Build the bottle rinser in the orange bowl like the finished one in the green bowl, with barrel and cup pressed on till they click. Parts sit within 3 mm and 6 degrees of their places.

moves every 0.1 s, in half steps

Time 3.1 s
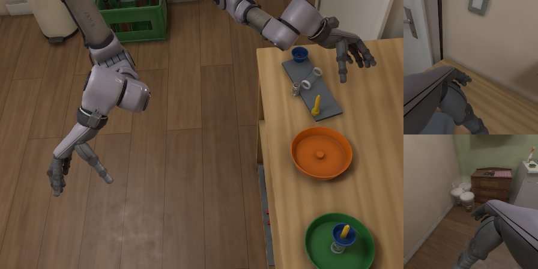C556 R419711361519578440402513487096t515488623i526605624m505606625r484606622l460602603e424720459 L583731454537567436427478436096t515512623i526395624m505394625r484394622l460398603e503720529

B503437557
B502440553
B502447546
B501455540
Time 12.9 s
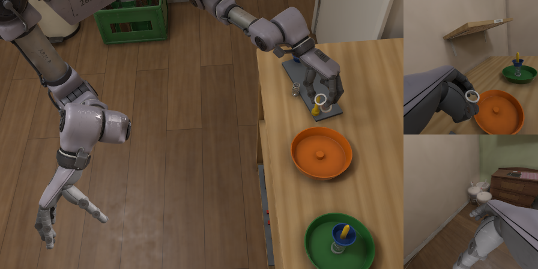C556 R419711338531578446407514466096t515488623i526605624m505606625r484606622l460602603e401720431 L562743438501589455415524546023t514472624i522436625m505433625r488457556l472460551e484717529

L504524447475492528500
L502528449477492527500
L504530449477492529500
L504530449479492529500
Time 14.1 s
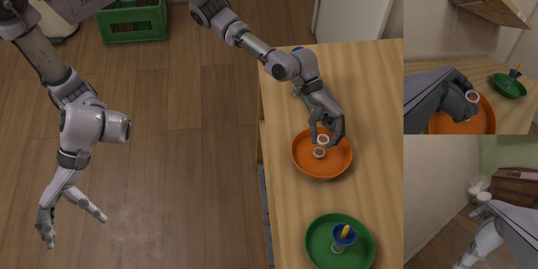C556 R419711338532578446407514466096t515488623i526605624m505606625r484606622l460602603e401720431 L562761417476566429405500532023t514472624i522436625m505433625r488457556l472460551e487720511

L501502502499500496500
L503504503
L503510503499500496500
L505514503499500496500
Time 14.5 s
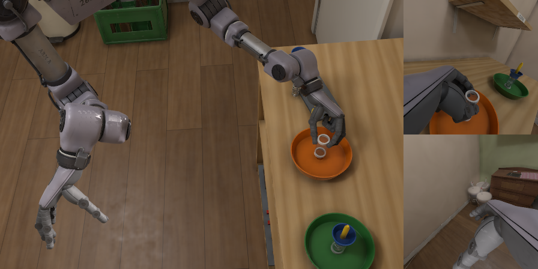C556 R419711338532578446407514466096t515488623i526605624m505606625r484606622l460602603e401720431 L562762417478566428405503532023t514472624i522436625m505433625r488457556l472460551e487720511

L501518502
L497520503
L495522504
L491528507
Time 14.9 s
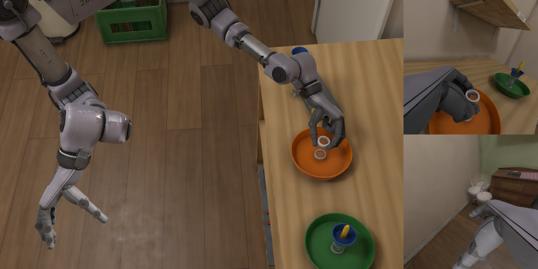C556 R420711337532578446407514466096t515488623i526605624m505606625r484606622l460602603e401720431 L563764417479565427405505532023t516472624i522435625m505434625r488457556l472460551e487720511

L490532509
L486536510t504459480i498522491m500521490
Lt504457478i498524490
L484532511t504455475i498526489m500523489
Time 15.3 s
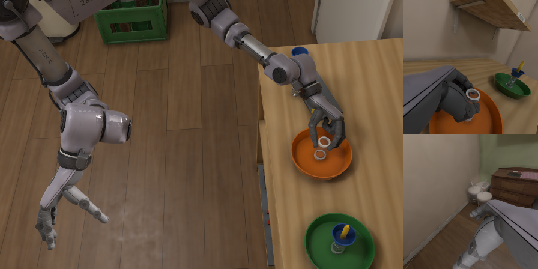C556 R420711337532578446407514466096t515488623i526605624m505606625r484606622l460602603e401720431 L563765417479565427405506532022t518471623i522435625m505434624r488457556l472460551e487720511

Lt504454474i498527489m500524489
Lt504453473i498528488m500525488
hold
L486528508
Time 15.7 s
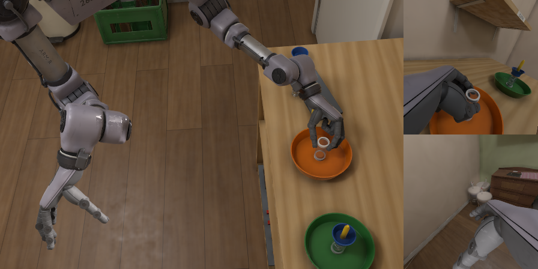C556 R420711337532578446407514466096t515488623i526605624m505606625r484606622l460602603e401720431 L563766417479565427405506532022t518471623i522435625m505434624r488457556l472460551e487720511

L482532509
L480536512t504455475i498526489m500524489
L481538514
L481538514
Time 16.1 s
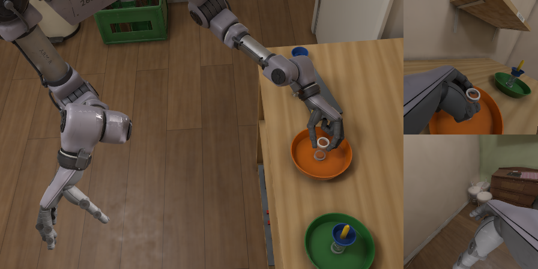C556 R420711337532578445407514466096t515488623i526605624m505606625r484606622l460602603e401720431 L562767417480565426405507532022t519470623i522434625m505433624r488457556l472460551e486720511

hold
L480536512
Lt503454474i498528488m500525488
L482534511
L484526511t503454473i498529488m500526488
L490516507
L493508504
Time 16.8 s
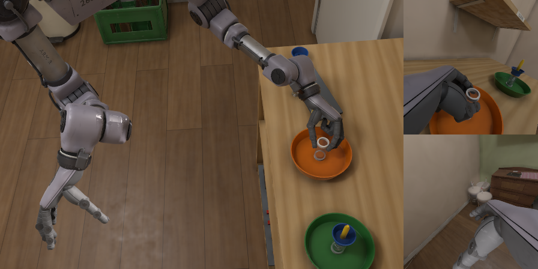C556 R420711337532578446407514466096t515488623i526605624m505606625r484606622l460602603e401720431 L562766417479565427405506532022t519470623i522434626m505432625r488457556l472460551e486720511

L497500503
L500492500
L504486499t504455474i498527488m500525488
Lt505456476i498526489m500524489
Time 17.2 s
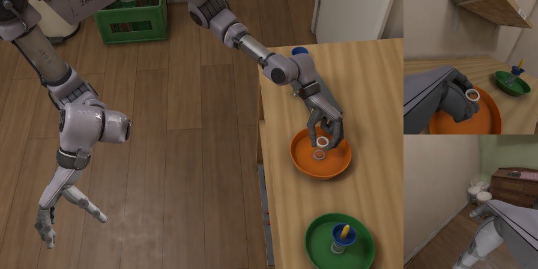C556 R419711338531578446407514466096t515488623i526605624m505606625r484606622l460602603e401720431 L562765418478566428405503532022t516470623i522434625m505432625r488457556l472460551e487720511

L505490496t506458478i498524490m500523489
Lt506460480i498523491m500523490
Lt506461480m500522490
Lt506461481i498522492
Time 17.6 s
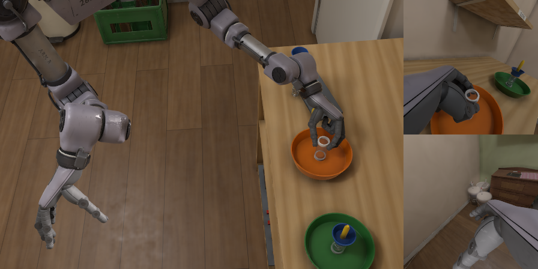C556 R419711338532578446407514466096t515488623i526605624m505606625r484606622l460602603e401720431 L562765417478566428405503532022t517471623i522434625m505432625r488457556l472460551e487720511

Lt505462482m500521491
L502500499504500499500t502477492i499512496m500512495
L502506499510500497500t500498500i500501500m500501500
L499506498512500497500t499500500i500499500m500499500
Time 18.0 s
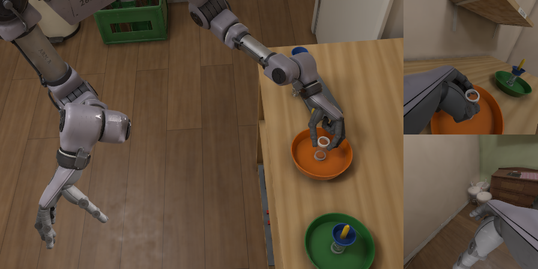C556 R419711338531578446407514466096t515488623i526605624m505606625r484606622l460602603e401720431 L563765417479569430405503532024t517472624i522434626m505432625r488457556l472460551e487720509

L500504500t500500499
Li500499500m500499500
Lt500500499m500499500
Lt500503500i500496500m500495500
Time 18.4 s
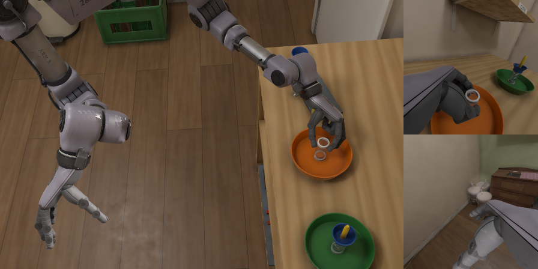C556 R419711338532578446407514466096t515488623i526605624m505606625r484606622l460602603e401720431 L563766417479571432405503532028t517475623i522432626m505430625r488457556l472460551e487720509

Lt499508501i501493500m500492500r500502504l500501504
Lt499509501i501493500r500503506l501502505
L500502500t499505501m500497500r500502507l501502506
Lm500501500r500501506l500501504
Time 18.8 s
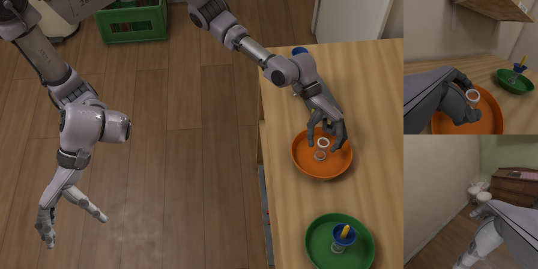C556 R419711338532578446407514466096t515488623i526605624m505606625r484606622l460602603e401720431 L563766417479571432405503532044t516482624i523425626m505423625r489459562l473462557e487720509

Ll500500503
Lr500500503l500500502
hold
L501498502r500500501
L501478512
